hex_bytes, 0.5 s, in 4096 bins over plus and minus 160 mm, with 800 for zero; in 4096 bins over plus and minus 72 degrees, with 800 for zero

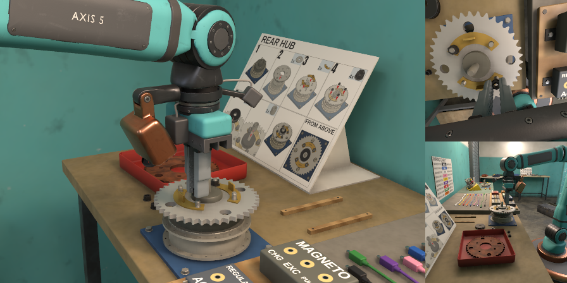R -21 317 727, -1 100 0, 54 0 -84, 12. Base. Camera 438, 0 32 95, 100 0 0

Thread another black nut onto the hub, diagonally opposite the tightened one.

8008008008007FD7F0FF1800800800
